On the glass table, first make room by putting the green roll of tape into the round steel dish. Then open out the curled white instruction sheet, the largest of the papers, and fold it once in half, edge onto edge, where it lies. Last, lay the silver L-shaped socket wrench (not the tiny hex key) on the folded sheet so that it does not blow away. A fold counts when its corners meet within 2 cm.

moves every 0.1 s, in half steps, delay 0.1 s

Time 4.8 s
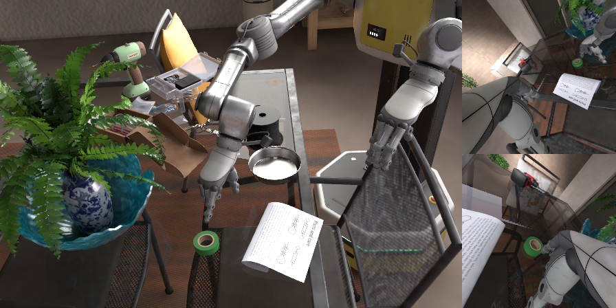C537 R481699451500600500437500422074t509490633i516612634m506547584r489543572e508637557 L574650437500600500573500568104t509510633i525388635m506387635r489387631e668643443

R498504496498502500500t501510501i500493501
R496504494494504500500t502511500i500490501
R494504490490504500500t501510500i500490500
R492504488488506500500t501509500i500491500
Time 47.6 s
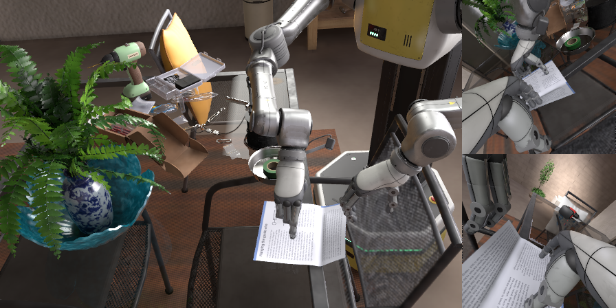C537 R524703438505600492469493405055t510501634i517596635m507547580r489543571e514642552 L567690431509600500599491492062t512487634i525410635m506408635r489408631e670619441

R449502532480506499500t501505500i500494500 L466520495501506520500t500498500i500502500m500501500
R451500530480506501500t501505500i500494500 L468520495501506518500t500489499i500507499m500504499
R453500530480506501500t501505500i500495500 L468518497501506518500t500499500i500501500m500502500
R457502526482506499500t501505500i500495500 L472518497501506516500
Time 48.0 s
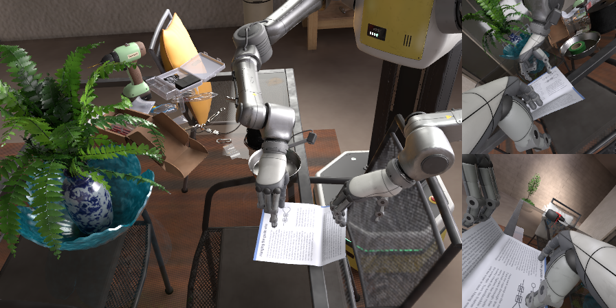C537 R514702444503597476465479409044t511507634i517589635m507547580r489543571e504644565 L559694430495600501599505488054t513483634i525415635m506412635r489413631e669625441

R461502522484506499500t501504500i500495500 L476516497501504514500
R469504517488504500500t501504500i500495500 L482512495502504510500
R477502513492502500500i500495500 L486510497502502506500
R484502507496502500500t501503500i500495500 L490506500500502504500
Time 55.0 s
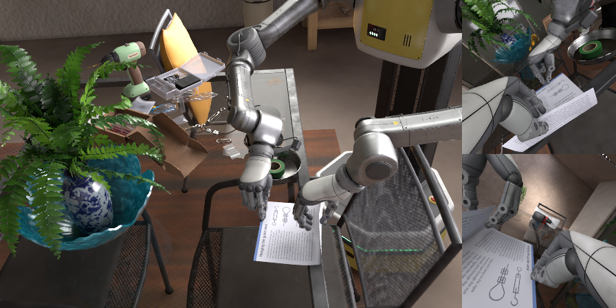C537 R504708448501592462460466415000t518545634i519555636m507548568r489546560e500652574 L536697432500600500598500482015t516465634i525434636m506434635r488433631e644629442

Rt501515494
Rt501515495
Rt501515495
Rt501515495
Rt501515494
Rt501515494
Rt501515494
Rt501515495
Rt501515495
Rt501515495
Rt501515495
Rt501515494
Rt501515494
Rt501515494
Rt501515495
Rt501515495
Rt501515495
Rt501515495
Rt501515494
Rt501515494
R498504502t501515494 L498500500t500498500i500503500m500502500r500502500
R500502506t501515495i502483493 L498496500t501495500i500506500m500505500r500505500
R502500510t501515495 L498494502i500506500m500505500
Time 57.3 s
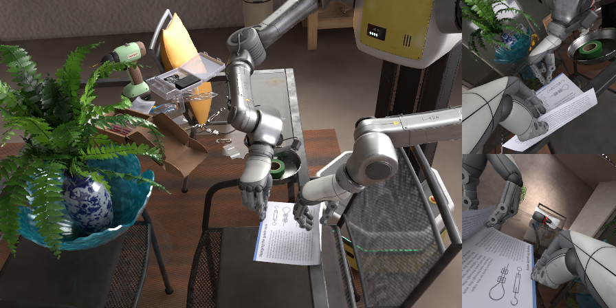C537 R505708449501592462460466415000t518545634i519555636m507548568r489546560e500652574 L537696432500600500598500482013t516464634i525435636m506435635r488434631e644629441

R502504510t501514495 Lt501495500i500506500m500505500r500505500
R500510508t501514495 L498500500t501496500i500506500m500505500r500505500
Rt502514495i498484493 Lt501496500i500507499m500505500r500505500
Rt501513495 L496502500500500498500t501496500i500507499m500506500r500505500
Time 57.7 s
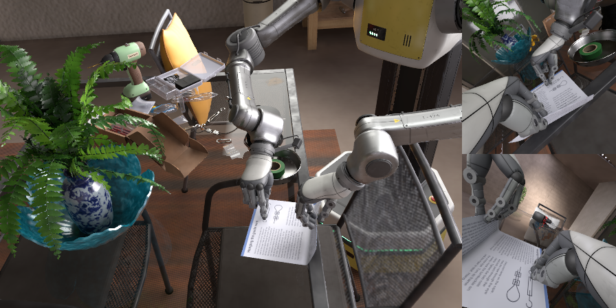C537 R505708450501592462460465415000t518545634i523555636m507548568r489546560e499653576 L537695432500600500598500482000t517458634i525443636m506441636r488440631e644629441

Rt501513495 L488500502498500492500t501496500m500506500r500505500
Rt501513495 L478494505497500486500t501494500m500506500r500505500
Rt501513495 L464486507495500478500t501496499m500502499r500504500
Rt501513495 L454484508495500472500t501489497i499505498m500504498
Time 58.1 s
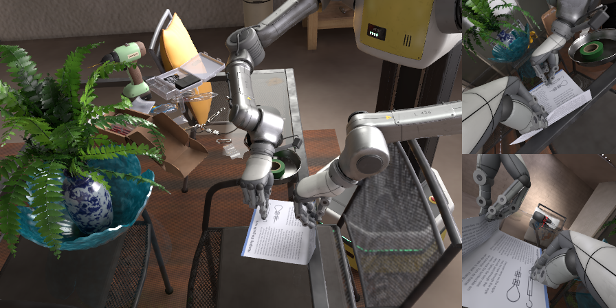C537 R505708451501592462460465415000t518545634i522555636m507548568r489546560e499653576 L534694433507600499598493482000t517459636i525447635m507446637r488447631e640627442

Rt501513495 L441490512493500468500t502484495i498508497m500506497
Rt501513495 L433496513493500468500t502481494i497509497m499507497
Rt501513495 L429508513493500472500t502482494
Rt501513495 L431518511495500480500t502483494
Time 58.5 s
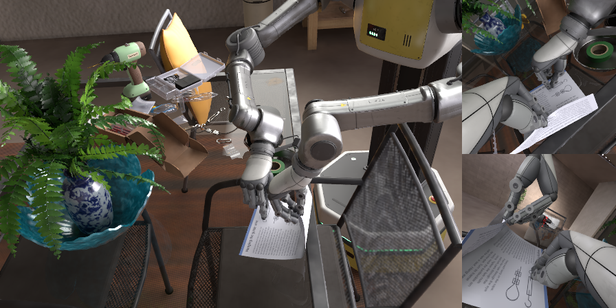C537 R505708451501592462460465415000t518545634i522555636m507548568r489546560e499653576 L523692435529596495594471482000t517457635i525447635m506447636r488448631e617624448

Rt501513495 L437528511t502483494m500505497
Rt501513495 L446536510498500500500t502483494
Rt501513495 L458544506t502484494
Rt501513495 L468548503t502484494
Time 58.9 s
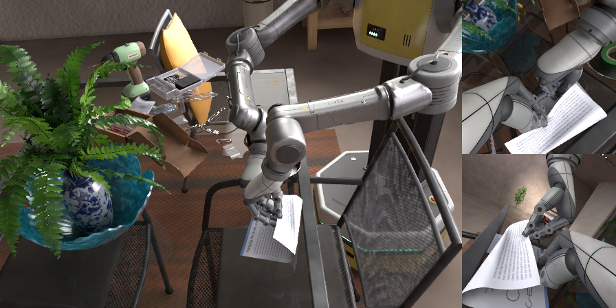C537 R505708451501592462460465415000t518545634i522555636m507548568r489546560e499653576 L511697437535594494592465483000t517456635i525446636m506448636r488448631e598627460

Rt501513495 L476544503t502484494
Rt501513495 L484534501t502483494i498510496
Rt501513495 L490520500500500502500t502483494
Rt501513495 Lt502483494
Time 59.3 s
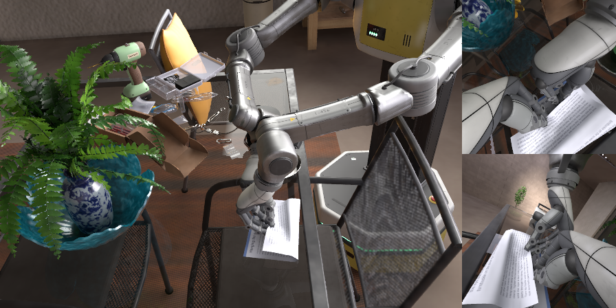C537 R505708451501592462460465415000t518545634i522555636m507548568r489546560e499653576 L508705438534594494592465483000t517457635i526447635m506448636r488448631e591632467

Rt501513495 Lt502483494
Rt501513495 L498504500t502483494
Rt501513495 Lt502483494
Rt501513496 Lt502483494
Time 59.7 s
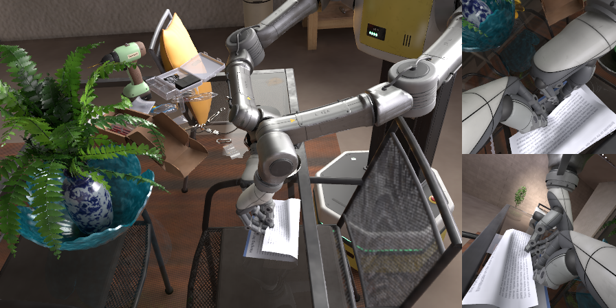C537 R505708451501592462460465415000t518545634i522555636m507548568r489546560e499653576 L507705438534594494592466483000t517457635i526447635m506448636r488448631e590633467

Rt501513496 Lt502483494
Rt501513495 Lt502483494
Rt501513495 L496504498t502483494
Rt501513495 Lt502483494
Rt501513495 L496504498t502483494
Rt501513495 Lt502483494
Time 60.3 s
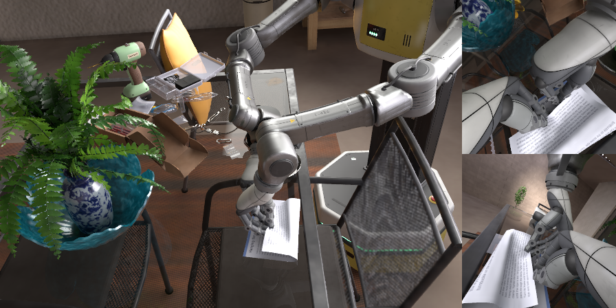C537 R505708451501592462460465415000t518545634i522555636m507548568r489546560e499653576 L507705438533594494592466483000t517457635i526447635m506448636r488448631e590633468

Rt501513495 Lt502483494
Rt501513495 Lt502483494
R492498502t501513495 Lt502483494
R484486505t501513495 Lt502483494
R477484513t501514495e492494510 Lt502483494
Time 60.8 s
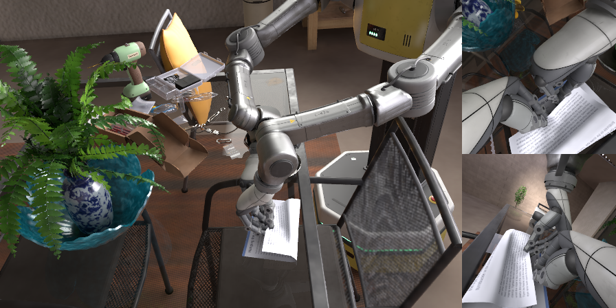C537 R504708451501592462460466415000t518544634i522554636m507548568r489546560e499652576 L507705437533594494592466483000t517457635i526447635m506448636r488448631e590633468

R473498523t501514495 Lt502483494
R477516521t501514495 Lt502483494
R488526510t501514495 Lt502483494
R496524502t502514496i499487495 Lt502483494
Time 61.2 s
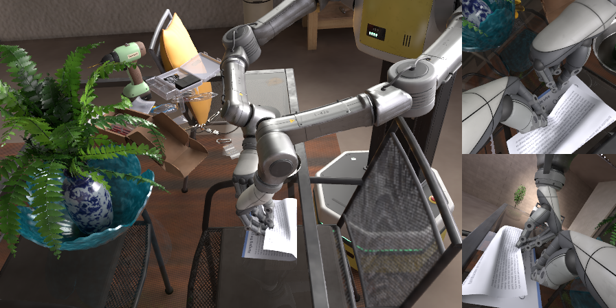C537 R500708455501592462460466415000t517544634i522554636m507548568r489546560e496652580 L507705437534594494592466483000t517457635i526447635m506448636r488448631e590633468

Rt501505499i498493498m500501499r499501499 Lt502483494
Rt501509497i499487495m500500501r500500501 Lt502483494
Rt501513495i501482493 Lt502483494
Rt501513495m500500501 Lt502483494
Rt501513495 Lt502483494
Rt501513495m500500499r500500499 Lt502483494
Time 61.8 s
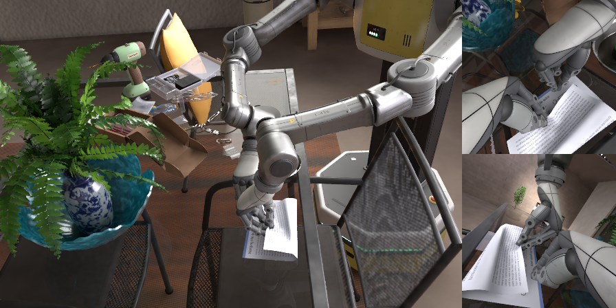C537 R500709455501592462460465415000t518545634i518556636m507548568r489546560e497653580 L507705437533594494592466483000t517457635i526447635m506448636r488448631e590633468

Rt501513495m500500499 Lt502483494
Rt501513496 Lt502483494
Rt501513496 Lt502483494
Rt501513495 Lt502483494
Rt501513495 Lt502483494
Rt501513495 Lt502483494
Rt501513495 Lt502483494
Rt501513495 Lt502483494
Rt501513495 Lt502483494
Rt501513496 Lt502483494
Rt501513496 Lt502483494
Rt501513496 Lt502483494
Rt501513495 Lt502483494
Rt501513495 Lt502483494
Rt501513495 Lt502483494
Rt501513495 Lt502483494
Rt501513495 Lt502483494
Rt501513495 Lt502483494
R496504500t501513495 Lt502483494
R496490500t501513495 Lt502483494
R492486498500498500500t502514495 Lt502483494
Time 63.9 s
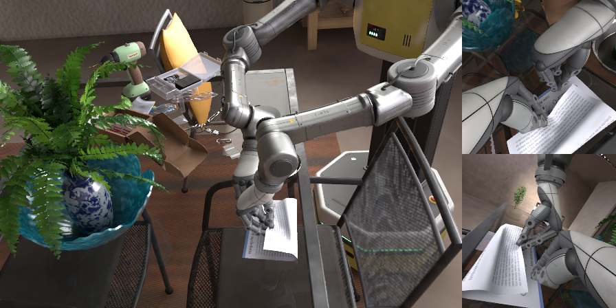C537 R500708455501592462460465415000t518545634i518555635m507548568r489546560e496653580 L507705437533594494592466483000t517457635i526447635m506448636r488448631e590633468

R482492493500494500500t502515495 Lt502483494
R478510493t502515495 Lt502483494
R484524495t502516495 Lt502483494
R494526498t501503499i500501500m500499503r500499503 Lt502483494
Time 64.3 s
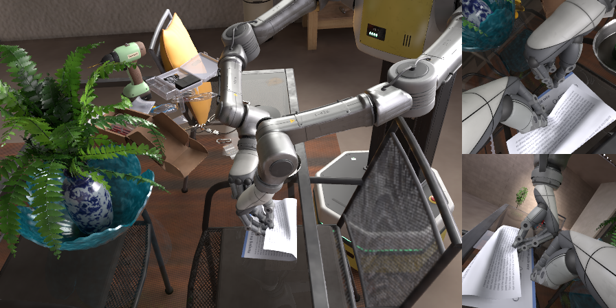C537 R498707454502593462462466414000t517543635i518553635m507548568r489546560e496650579 L507705437533594494592466483000t517457635i526447635m506448636r488448631e590633468

R498518500t501506498i501494498m500499506r500498505 Lt502483494
Rt501510497i502489496 Lt502483494
Rt502514495i503483493m500500501r500500501 Lt502483494
Rt501514495m500501497r500501498 Lt502483494
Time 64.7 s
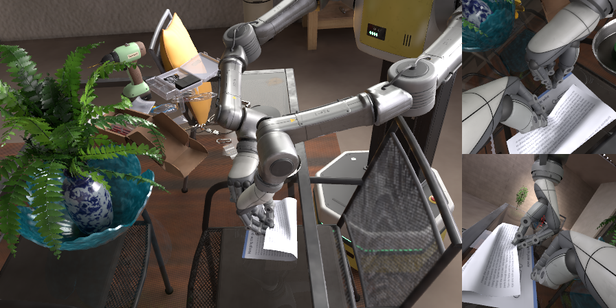C537 R497708454502592462462465414000t518545634i518555636m507547573r489544564e496650579 L507705438533594494592466483000t517457635i526447635m506448636r488448631e590633468

Rt501514496m500500497r500501497 Lt502483494
R498516500t502514495m500500497r500501497 Lt502483494
Rt502514495m500501498 Lt502483494
Rt502514495m500501498 Lt502483494
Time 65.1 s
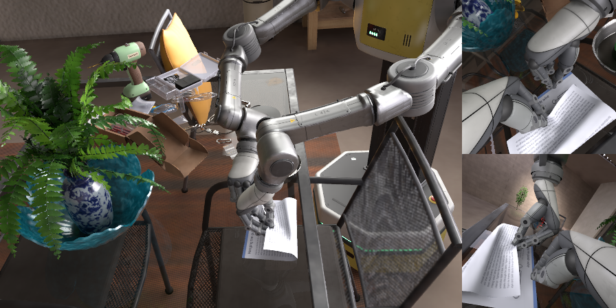C537 R497708453502592462462465414000t518544634i518554635m507548569r489546561e496650579 L507705437533594494592466483000t517457635i526447635m506448636r488448631e590633468

Rt502514495 Lt502483494
Rt502514495 Lt502483494
Rt502514495r500501499 Lt502483494
Rt502514495 Lt502483494
Rt502514495 Lt502483494
Rt502514495 Lt502483494
Rt502514495 Lt502483494
Rt502514495 Lt502483494
Rt502514495 Lt502483494
Rt502514495 Lt502483494
Rt502514495 Lt502483494
Rt502514495 Lt502483494
Rt502514495 Lt502483494
Rt502514495 Lt502483494
Rt502514495 Lt502483494
Rt502514495 Lt502483494
Rt502514495 L494498500t502483494
Rt502514495 L492484502500502502500t502483494
Rt502514495 L488474506500506504500t502483494e513478482
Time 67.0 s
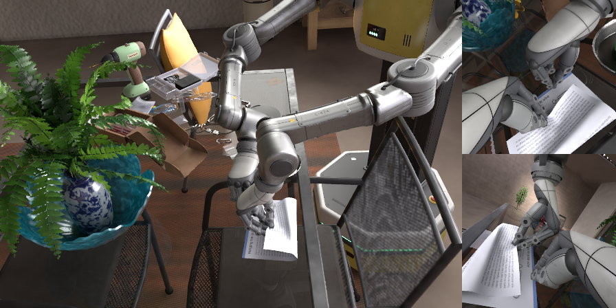C537 R497708453502592462462465414000t518544634i518554635m507549568r489547560e496650579 L507704438533594494592466483000t517457635i526447635m506448636r488448631e590633468

Rt502514495 L478478511502508506500t502483494
Rt502514495 L467492517502510506500t502483494
Rt502514495 L467514515t502484494
Rt502514495 L474528509500504502500t502483494
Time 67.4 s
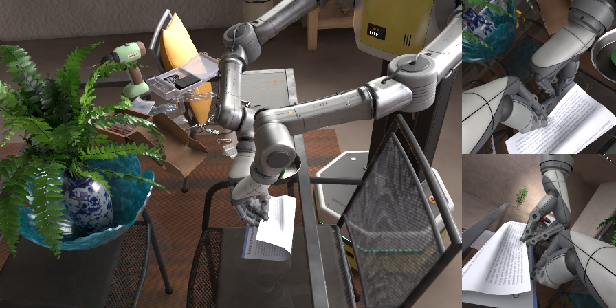C537 R497708453502592462462465414000t518545634i518554635m507549568r489547560e496650579 L503700440529595493593470477000t517457635i526447635m506448636r488448631e589630469

Rt502514495 L482532503t502483494
Rt502514495 L488528500500502500500t502483494
Rt502514495 L492518500t502483494
Rt502514495 Lt502483494
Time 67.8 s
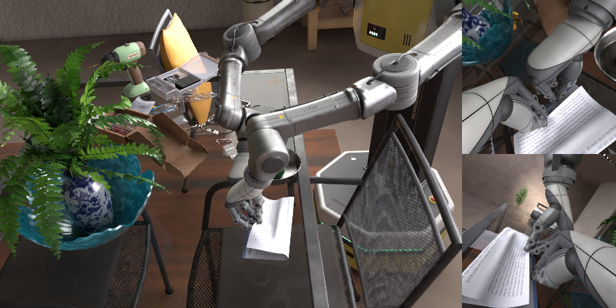C537 R497708453502592462462465414000t518544634i518554635m507549568r489547560e496650579 L500705441528596492592471475000t517457635i526447635m506448636r488448631e582633476

Rt502514495 Lt502483494
Rt502514495 Lt502483494
Rt502514495 Lt502483494
Rt502514495 Lt502483494
Rt502514495 Lt502483494
Rt502514495 Lt502483494
Rt502514495 Lt502483494
Rt502514495 Lt502483494
Rt502514495 Lt502483494
Rt502514495 Lt502483494
Rt502514495 Lt502483494
Rt502514495 Lt502483494
Rt502514495 Lt502483494
Rt502514495 Lt502483494
Rt502514495 Lt502483494
Rt502514495 Lt502483494
Rt502514495 Lt502483494
Rt502514495 Lt502483494
Rt502514495 Lt502483494
Rt502514495 Lt502483494
Rt502514495 Lt502483494
Rt502514495 Lt502483494
Rt502514495 Lt502483494
Rt502514495 L494506498t502483494
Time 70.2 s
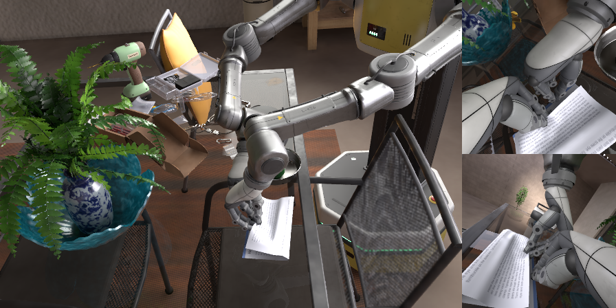C537 R497708453502592462462465414000t518545634i518554635m507549568r489547560e496650579 L500705442528596492592471475000t517457635i526447635m506448636r488448631e582634477

Rt502514495 L490506496502498502500t502483494
Rt502514495 L486506495504494508500t502483494
Rt502514495 L482504495504492512500t502483494
Rt502514495 L484504491504492512500t502483494
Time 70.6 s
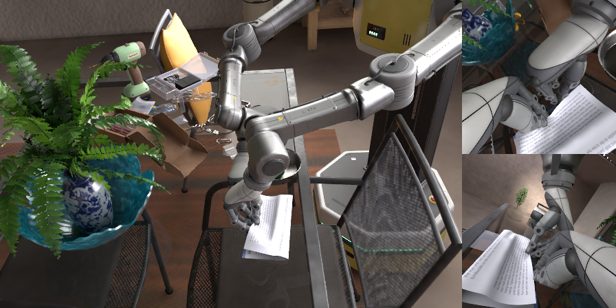C537 R497708453502592462462465414000t518545634i518554635m507549568r489547560e497650579 L499705441525597494594475477000t517457635i526447635m506448636r488448631e582634477

Rt502514495 Lt502483494
Rt502514495 L492506498t502483495
R496506500t502514495 Lt502483495
R494490502t502514495 Lt502483494
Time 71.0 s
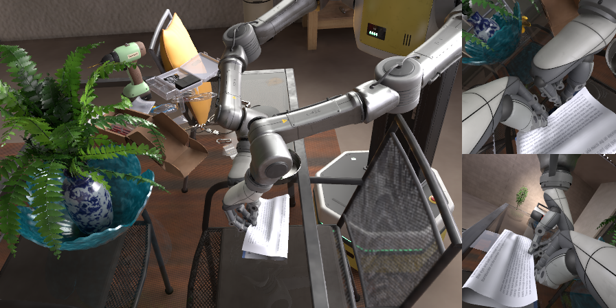C537 R497708453502592462462465414000t518544634i518554635m507549568r489547560e496650579 L497705441521598496596479480000t517456635i526447635m506448636r488448631e585635474

R500476502t502515495 Lt502484494
R514466503t502517494 Lt502484494
R528478503t502517494 Lt502484494
R536500501t502517494 Lt502484494
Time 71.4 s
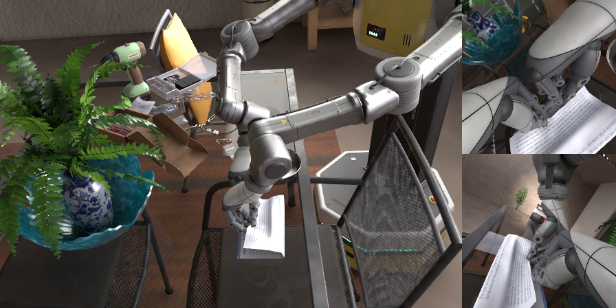C537 R499703454502592462462465414000t517542635i519552634m507549568r489547560e495648580 L497705441521598496596479480000t517456635i526447635m506448636r488448631e585635474

R528524501t502517494 Lt502484494
R512538500t502517494 Lt502484494
R502542500t502517494 Lt502483494
R498538500t502517495 Lt502483494
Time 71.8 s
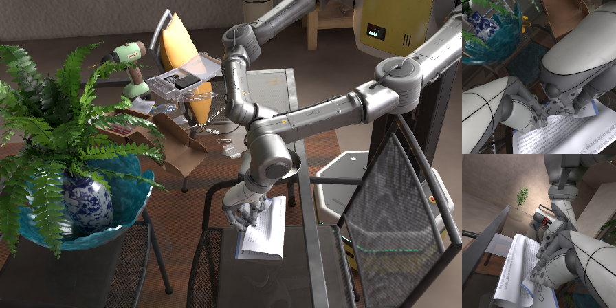C537 R504707454502592462462465414000t517542635i519552635m507549568r489547560e496651580 L497706441521598496596479480000t517456635i526447635m506448635r488448631e585635474

R498528500t502517495 Lt502484494
R498528500t502516495 Lt502484494
Rt502515495 Lt502484494
Rt502515495 Lt502484494
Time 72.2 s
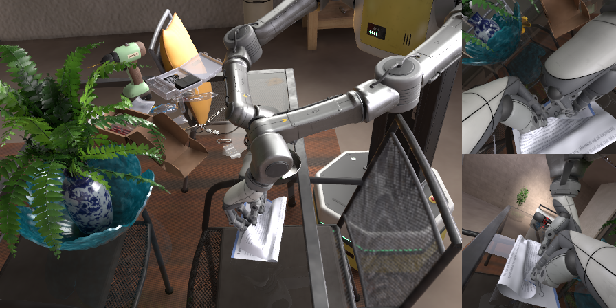C537 R504708454502592461462465414000t517544635i518554635m507549568r489547560e497652579 L497705441521598496596479480000t517456635i526447635m506448635r488448631e584635474

Rt502515495 Lt502484495
R496526500t502515495 Lt502484495
Rt502515495 L494506498t502484494
Rt502514495 L492508496t502484494
Rt502514495 Lt502484494
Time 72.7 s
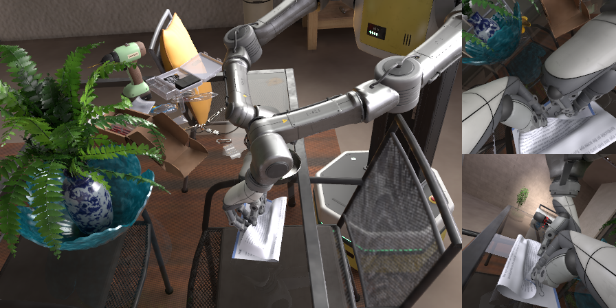C537 R504708454502592461462465414000t518545635i518554635m507549568r489547560e497652579 L497705441521598496596479480000t517456635i526447635m506448636r488448631e584635474

Rt502514495 Lt502484495
Rt502514495 Lt502484495
R496526498t502514495 L494506496t502484494
Rt502514495 Lt502484494
Rt502514495 Lt502484494
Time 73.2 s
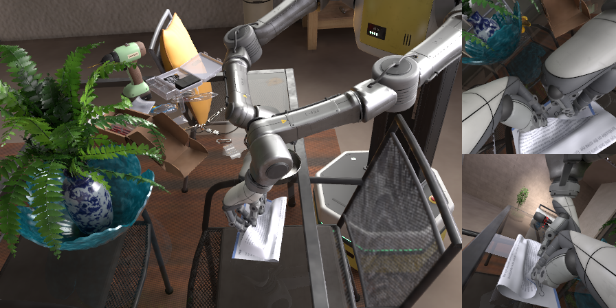C537 R504708454502592461462465414000t518545634i518555635m507549568r489547560e497652579 L497706441521598496596479480000t517456635i526447635m506448636r488448631e583635476

Rt502514495 Lt502484495
Rt502514495 Lt502484495
Rt502514495 Lt502484494
Rt502514495 Lt502484494
Rt502514495 Lt502484494
Rt502514495 Lt502484494
Rt502514495 Lt502484495
Rt502514495 Lt502484495
Rt502514495 Lt502484494
Rt502514495 Lt502484494
Rt502514495 Lt502484494
Rt502514495 Lt502484494
Rt502514495 Lt502484494
Rt502514495 Lt502484495
Rt502514495 Lt502484495
Rt502514495 Lt502484494
Rt502514495 Lt502484494
Rt502514495 Lt502484494
R496522500t502514495 Lt502484494
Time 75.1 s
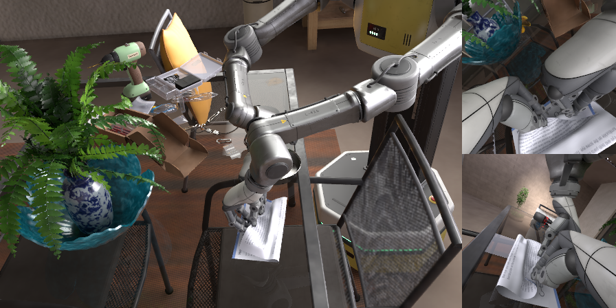C537 R504708454502592461462465414000t518545634i518555635m507549568r489547560e497652579 L497706441521598496596479480000t517456635i526447635m506448636r488448631e583635476

R490510502t502514495 Lt502484495
R480498501t502514495 Lt502484495
R462492502t502515495 Lt502484495
R450492502500502500500t502516495 Lt502484494
R448500500t502517494 Lt502484494
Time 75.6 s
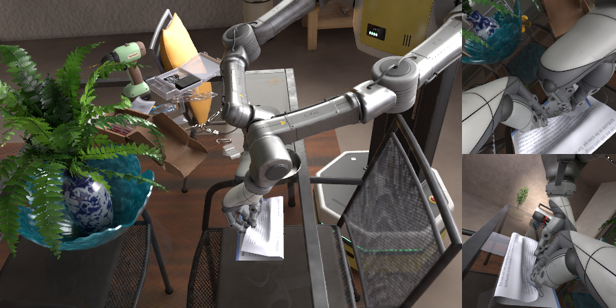C537 R501708454502593462462466414000t517542635i519552635m507549568r489547560e496650579 L497706440521598496596479480000t517456635i526447636m506448636r488448631e583635476

R456512496500502500500t502518494e506500488 Lt502484494
R472526495t502518494 Lt502484494
R488532498t501503499i500504501r500499501 Lt502484494
R496530500t502514495i502489495 Lt502484494
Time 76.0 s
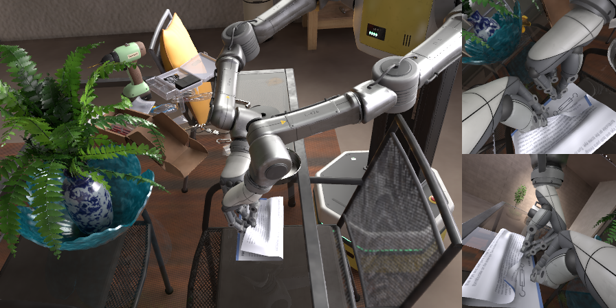C537 R492708453502592462461466415000t517542635i519552635m507549568r489547560e496649578 L497706440521598496596479480000t517456635i526447635m506448636r488448631e583635475

R496528500t502515495i503483493 Lt502484494
Rt501512496 Lt502484495
Rt501511496r500501499 Lt502484495
Rt501510496 L494506498t502484495
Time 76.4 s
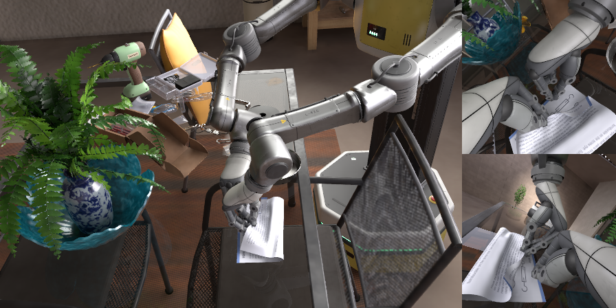C537 R492709454501592462461465415000t518548633i517558636m507549568r489546561e496649578 L497706441521598496596479480000t517456635i526447636m506448636r488448631e583635476

Rt501511496 L492504498500498500500t502484494
Rt501510496 L488498494500494504500t502484494
Rt501510496 L484492489500488506500t502484494
Rt501510496 L481494485502482510500t502484494
Rt501511496 L477500483502478512500t502484494
